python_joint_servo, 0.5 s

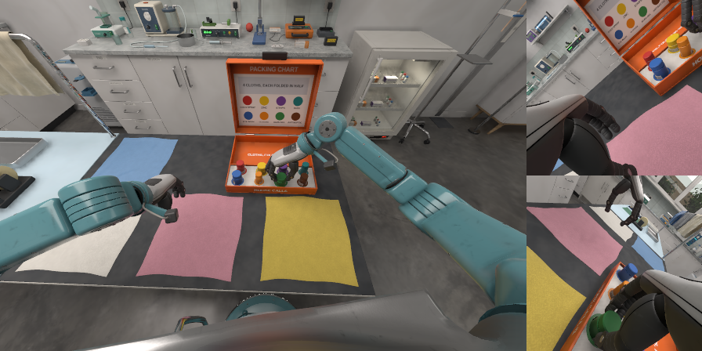R joints 51 32 -42 95 74 -77 -37, 496 -118 62, -1 2 -100, 20 98 2, 27, tips 15 24 125, 21 65 126, 4 67 125. L joints 53 54 -60 140 31 -91 69, 416 188 103, 1 0 -100, -100 7 -1, 50, tips 15 -14 124, 21 -79 125, 4 -79 125. Torso joints 277. Base. Head -8 52. Camera 154 -10 525, 61 -9 -79, -14 -99 0
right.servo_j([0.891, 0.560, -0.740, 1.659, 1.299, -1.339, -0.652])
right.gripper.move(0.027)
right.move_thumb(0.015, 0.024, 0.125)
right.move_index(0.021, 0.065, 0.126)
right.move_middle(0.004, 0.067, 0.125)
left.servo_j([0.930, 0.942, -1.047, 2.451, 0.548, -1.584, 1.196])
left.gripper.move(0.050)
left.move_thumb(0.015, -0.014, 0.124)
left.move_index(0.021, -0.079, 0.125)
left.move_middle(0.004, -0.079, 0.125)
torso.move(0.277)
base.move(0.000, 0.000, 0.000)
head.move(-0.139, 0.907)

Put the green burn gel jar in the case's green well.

right.gripper.move(0.039)
right.move_thumb(0.015, 0.017, 0.125)
right.move_index(0.022, 0.073, 0.126)
right.move_middle(0.004, 0.073, 0.125)
left.move_thumb(0.015, -0.015, 0.124)
